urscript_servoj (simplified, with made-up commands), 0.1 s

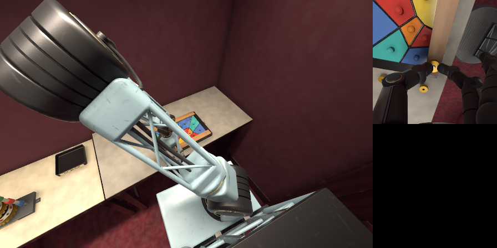R joints -60 34 -50 144 66 28 117, 430 101 922, 0 0 -100, -96 -27 0, 7, tips 0 -16 172, 30 98 175, 0 15 175, -30 97 175. Torso joints 560. Base. Head -24 52. Camera 9 172 1704, 57 -25 -79, -40 -92 0
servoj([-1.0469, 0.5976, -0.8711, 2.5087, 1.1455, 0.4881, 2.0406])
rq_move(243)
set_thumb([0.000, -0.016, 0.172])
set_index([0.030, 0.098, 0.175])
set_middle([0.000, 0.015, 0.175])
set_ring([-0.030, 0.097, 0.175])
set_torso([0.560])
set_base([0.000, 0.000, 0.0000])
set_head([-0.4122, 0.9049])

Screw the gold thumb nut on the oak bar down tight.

servoj([-1.0313, 0.5849, -0.8497, 2.5058, 1.1315, 0.4771, 1.9648])
rq_move(206)
set_thumb([0.000, -0.030, 0.176])
set_index([0.030, 0.116, 0.164])
set_middle([0.000, 0.028, 0.178])
set_ring([-0.030, 0.120, 0.161])
set_base([0.000, 0.000, 0.0002])
